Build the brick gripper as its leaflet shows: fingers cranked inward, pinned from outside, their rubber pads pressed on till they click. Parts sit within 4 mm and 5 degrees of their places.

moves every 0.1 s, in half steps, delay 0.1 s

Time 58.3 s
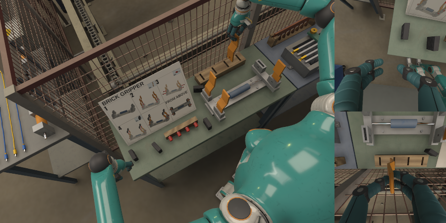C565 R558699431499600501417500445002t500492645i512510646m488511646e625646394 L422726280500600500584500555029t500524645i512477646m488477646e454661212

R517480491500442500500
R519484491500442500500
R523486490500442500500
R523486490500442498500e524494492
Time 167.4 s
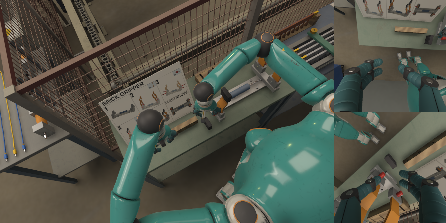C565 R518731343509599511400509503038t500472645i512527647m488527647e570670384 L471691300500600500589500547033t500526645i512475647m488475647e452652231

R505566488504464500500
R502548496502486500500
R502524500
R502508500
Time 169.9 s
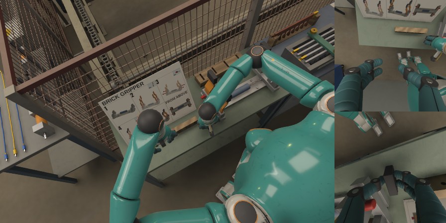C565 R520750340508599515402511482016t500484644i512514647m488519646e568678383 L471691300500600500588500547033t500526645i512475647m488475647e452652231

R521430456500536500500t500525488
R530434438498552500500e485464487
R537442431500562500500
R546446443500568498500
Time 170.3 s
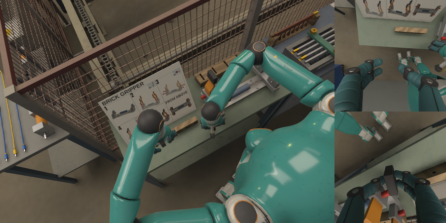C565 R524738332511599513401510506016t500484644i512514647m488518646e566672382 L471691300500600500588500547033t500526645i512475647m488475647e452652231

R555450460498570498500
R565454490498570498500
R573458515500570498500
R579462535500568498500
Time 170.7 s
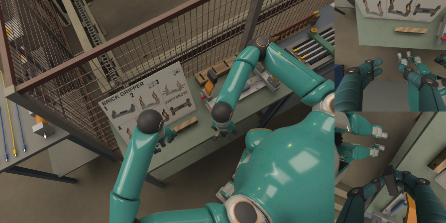C565 R539726324516599505420510560016t500484644i512514647m488518646e572665386 L471691300500600500588500547033t500526645i512475647m488475647e452652231

R581466547500568500500e606468551
R584468552500566498500e621466546
R586466552500566498500
R584468552500566498500
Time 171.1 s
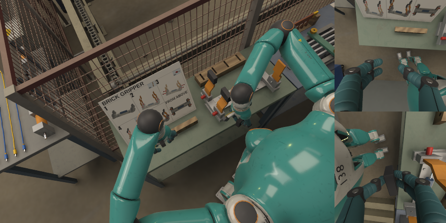C565 R557718334516599497460509591016t500484644i512514647m488518646e599658396 L471691300500600500588500547033t500526645i512475647m488475647e452652230

R582466555500566498500
R580464559500566498500
R576462563500566498500
R569460568500566498500
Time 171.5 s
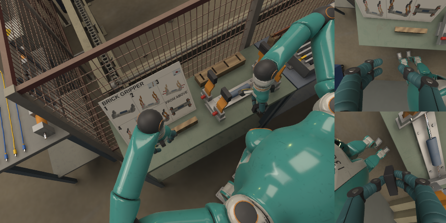C565 R575711346512599489510510599016t500484644i512514647m488518646e634653394 L471691300500600500588500547033t500526645i512475647m488475647e452652230

R563458574502568498500
R555456578502568498500
R550456581500566500500
R546454585500564500500
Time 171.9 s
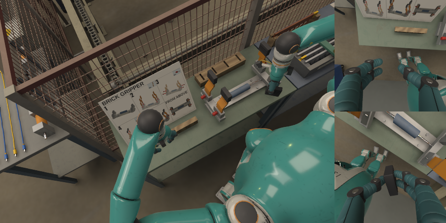C565 R588701362505599484558510581016t500484644i512514647m488518646e661649381 L471691300500600500588500547033t500526645i512475647m488475647e452652230

R544454585502564498500
R546456583502566498500
R543458579502564498500
R539464572500558498500
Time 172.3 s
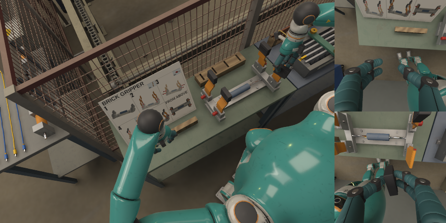C565 R597691381497599484590510543016t500484644i512514647m488518646e671647371 L471691300500600500588500547033t500526645i512475647m488475647e452652230

R532478560500548498500
R518506535502528500500
R505526512502508500500
R500520502t500524489i500478489
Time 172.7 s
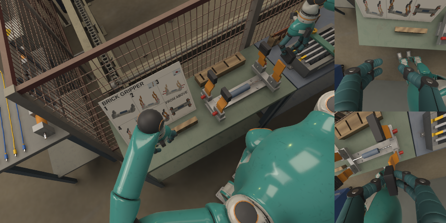C565 R603689391493599485598510515016t500484644i512514647m488518646e674647369 L471691300500600500588500547033t500526645i512475647m488475647e452652231

R500508500
hold
hold
R500498500
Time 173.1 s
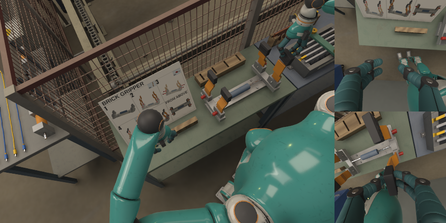C565 R603691391493599485598509516016t500483645i512514646m488518646e674647369 L471691300500600500588500547033t500526645i512475647m488475647e452652231

hold
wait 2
R498502500500496498500
R496506502502490496500
R494508504502486494500
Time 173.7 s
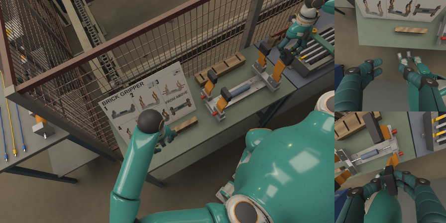C565 R602691391494599485598508518016t500483645i512514646m488518646e673647370 L471691300500600500588500547033t500526645i512475647m488475647e452652231

R492510503500486494500
R492510503500488496500
R496510502502490498500
R498510500502492498500
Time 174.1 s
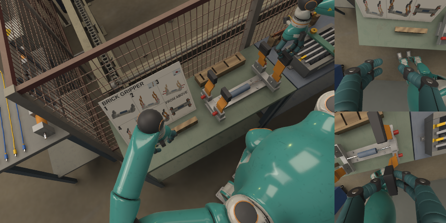C565 R601693392499599486596505528016t500483645i512514646m488518646e670648373 L471691300500600500588500547033t500526645i512475647m488475647e452652231

R500510500
R500510500
R500512500
R502514502
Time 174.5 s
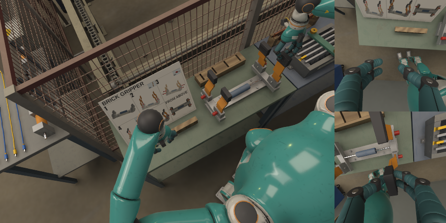C565 R601696392500599486595504530016t500483645i512514646m488518646e670648373 L471691300500600500588500547033t500526645i512475647m488475647e452652231

R504510502
R504510502500500502500
R504510502
R504510504
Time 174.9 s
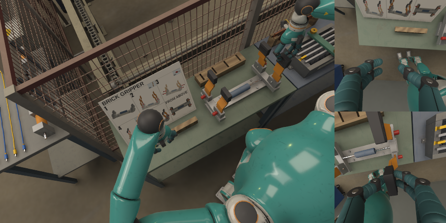C565 R602698392500599486595505530016t500483645i512514646m488518646e671648372 L471691300500600500588500547033t500526645i512475647m488475647e452652231

R502510504498500502500
R502510502
R504510502
R504510502
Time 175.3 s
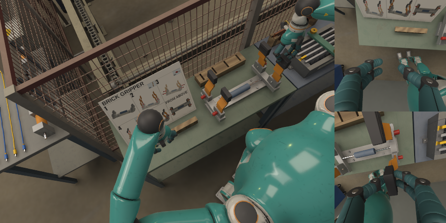C565 R602700393499599485595506530016t500483645i512514646m488518646e672648371 L471691300500600500588500547033t500526645i512475647m488475647e452652231

R502512502
R502514502
R502512502 L500500502
R504512502
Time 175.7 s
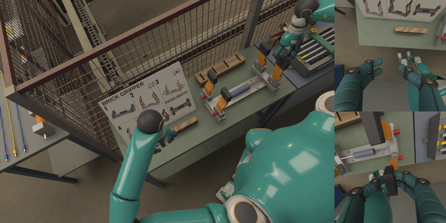C565 R602703393498599485595506530016t500483645i512514646m488518646e672648371 L471691300500600500588500547033t500526645i512475647m488475647e452652231

R504514502
R502514502
R502514504
R504518504
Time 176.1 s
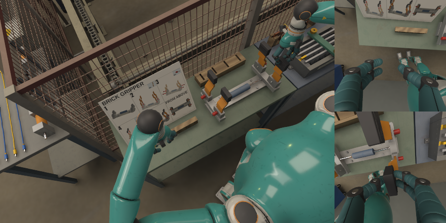C565 R602704393498599485595506530016t500483645i512514646m488518646e672648371 L471691300500600500588500547033t500526645i512475647m488475647e452652231

R504522502500500500500
R504524502t500526487i500480491m500480492
R500502504500500500500
R502500504
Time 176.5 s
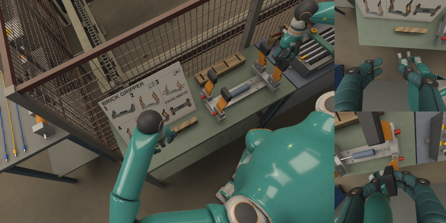C565 R602705392497599485595507530016t500482645i512514646m488517646e672648371 L471691300500600500588500547033t500526645i512475647m488475647e452652231

hold
hold
hold
R504504502500500498500
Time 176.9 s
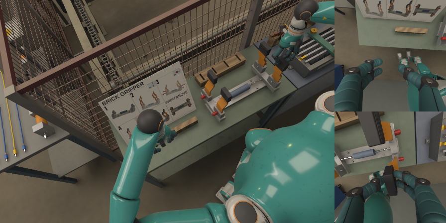C565 R602704393497599485595507530016t500482645i512514646m488518646e672648371 L471691300500600500588500547033t500526645i512475647m488475647e452652231

hold
R502502500
R500498498
hold
